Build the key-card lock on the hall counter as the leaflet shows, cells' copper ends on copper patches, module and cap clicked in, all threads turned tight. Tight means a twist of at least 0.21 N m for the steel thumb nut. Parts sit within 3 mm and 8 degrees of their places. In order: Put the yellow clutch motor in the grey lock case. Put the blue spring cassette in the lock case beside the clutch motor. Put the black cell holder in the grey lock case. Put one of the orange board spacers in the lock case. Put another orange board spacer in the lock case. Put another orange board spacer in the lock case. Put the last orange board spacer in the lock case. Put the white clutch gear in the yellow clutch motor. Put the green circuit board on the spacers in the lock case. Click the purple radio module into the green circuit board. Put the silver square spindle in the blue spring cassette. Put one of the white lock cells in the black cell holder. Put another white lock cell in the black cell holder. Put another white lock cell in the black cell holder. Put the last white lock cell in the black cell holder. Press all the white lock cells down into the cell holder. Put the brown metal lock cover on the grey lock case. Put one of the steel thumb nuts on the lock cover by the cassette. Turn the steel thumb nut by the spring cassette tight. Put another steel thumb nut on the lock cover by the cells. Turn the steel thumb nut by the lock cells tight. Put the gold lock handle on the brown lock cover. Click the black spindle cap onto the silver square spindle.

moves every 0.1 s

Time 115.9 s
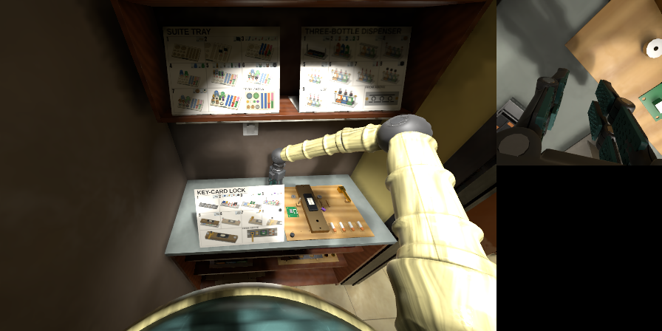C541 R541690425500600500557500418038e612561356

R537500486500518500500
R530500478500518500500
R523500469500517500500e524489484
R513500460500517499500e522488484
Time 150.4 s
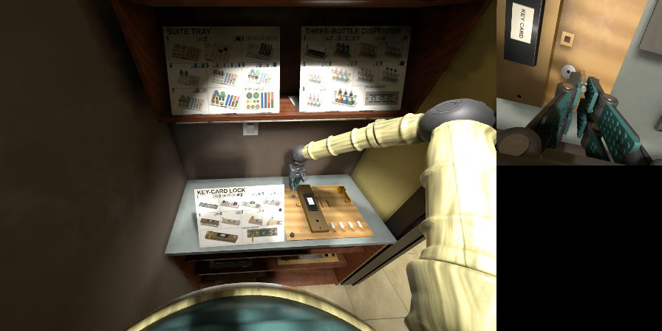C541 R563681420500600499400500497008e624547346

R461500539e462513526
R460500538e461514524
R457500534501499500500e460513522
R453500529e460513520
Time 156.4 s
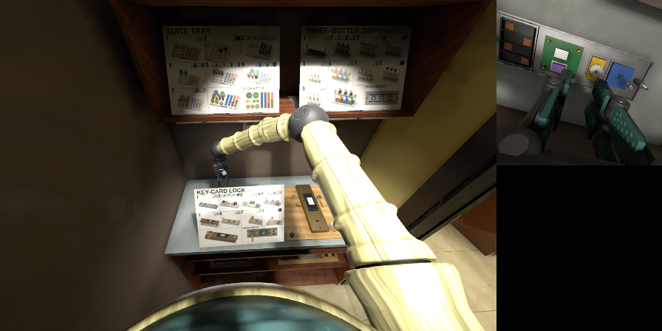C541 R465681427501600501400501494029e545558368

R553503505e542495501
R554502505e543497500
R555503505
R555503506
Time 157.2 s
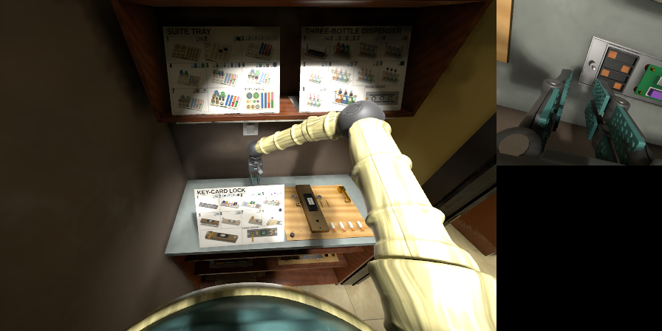C541 R513683432500600501400501494029e581555365

R553503505499500500500e536501491
R553502506e535500490
R553502505e534502490
R554502504e533501489
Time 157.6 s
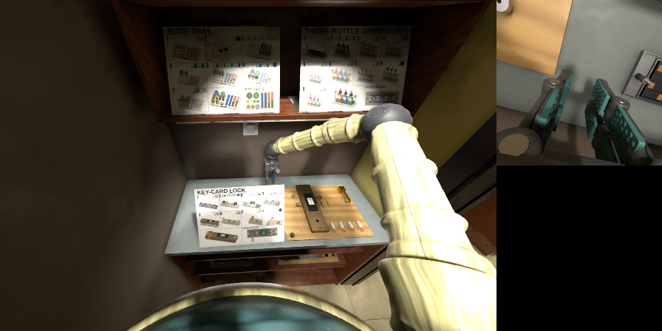C541 R536684435500600500400500494029e597555361

R555503502e533502488
R553502496e535499485
R552503489e537497482
R548503480e537495480
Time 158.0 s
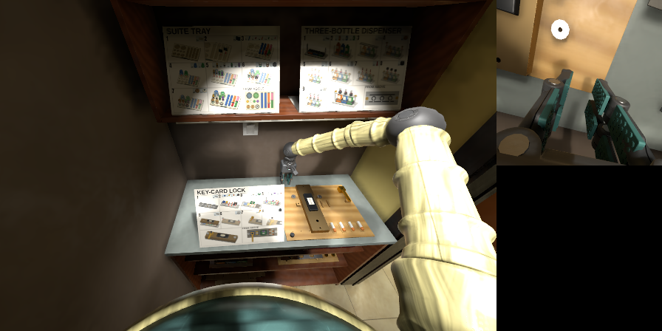C541 R560686432500600500400500494029e612555355

R545503473e537493478
R540502466e537489475
R536502461e535490475
R533502457e534489473
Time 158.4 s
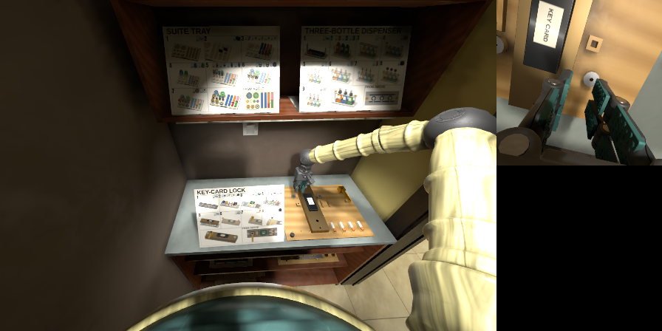C541 R577687417500600500400500494029e629551344

R532502456e533491472
R531503456e533492470
R531503456e532493469
R531502456e532495467
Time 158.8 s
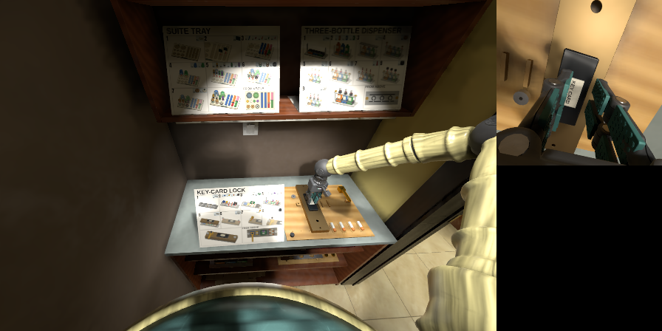C541 R591688398500600501400500494029e643547331

R531502456e532497465
R532503455e532499463
R532502456e531500461
R531502457e530502459
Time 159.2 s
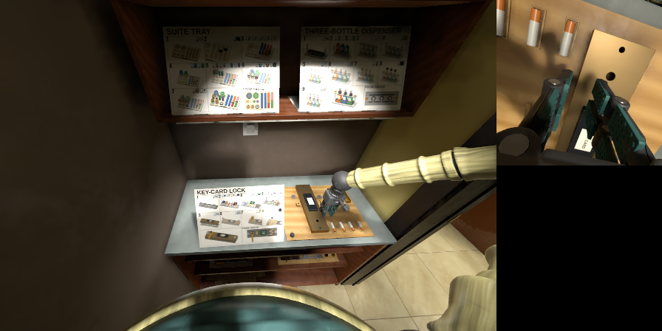C541 R605689378500600501400500494029e658547314

R528504459e528505459
R520509471
R512514484
R504511494
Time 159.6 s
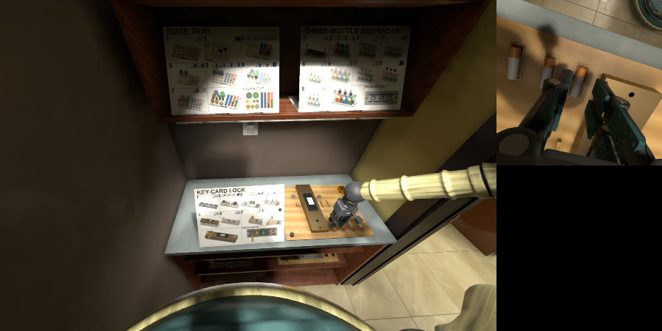C541 R613693368500600501400500494029e666549303

hold
hold
hold
R500499500
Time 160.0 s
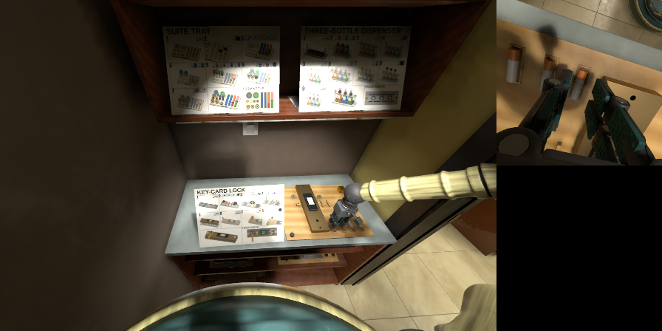C541 R613694367500600500400500494029e666550303

hold
hold
R499499501
hold
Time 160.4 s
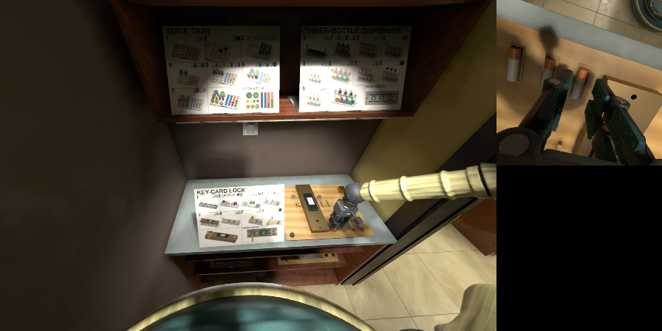C541 R613694368500600500400500494029e666550303

hold
hold
R500510500
R500519500500501500500
R500520501e496511511
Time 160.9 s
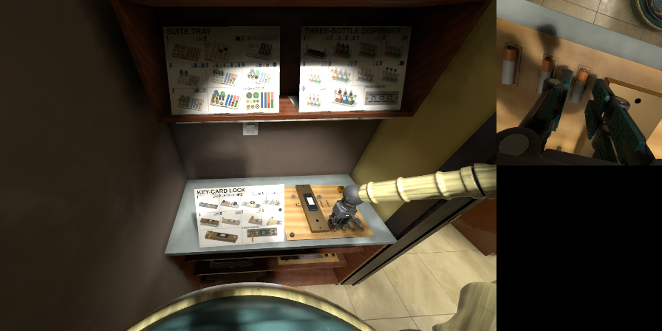C541 R614698368500600500400500494029e664551306

R500516501
R499510499
R499503499
hold
